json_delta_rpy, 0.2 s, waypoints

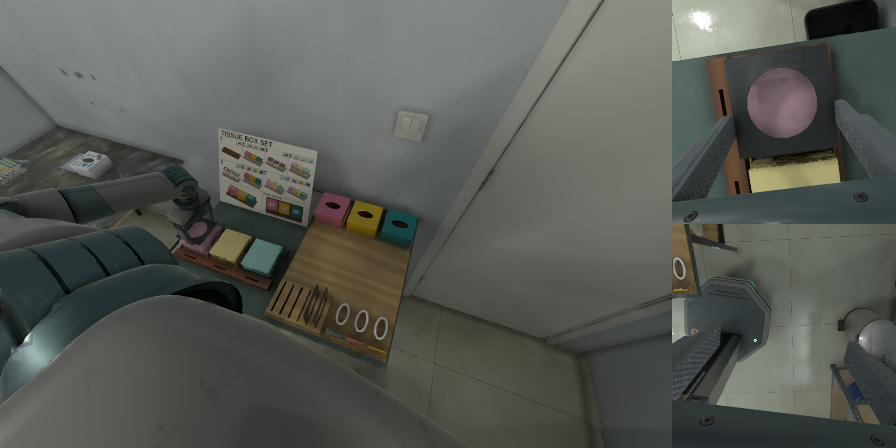R 352 -328 551, 0 0 -100, 0 -100 0, 128. L 309 717 97, -5 24 -97, 98 19 0, 103. Base. Camera 116 39 838, 50 30 -81, 52 -86 0

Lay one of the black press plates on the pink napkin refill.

{"right": {"position": {"x": -0.2, "y": -0.4, "z": 0.0}, "rotation": {"roll": 0.1, "pitch": 0.0, "yaw": 0.0}}, "left": {"position": {"x": -0.6, "y": 1.1, "z": -1.1}, "rotation": {"roll": 0.4, "pitch": 0.0, "yaw": 0.0}, "grip": 0.71}, "base": {"forward": 0.0, "left": 0.1, "turn_left": 0.0}}
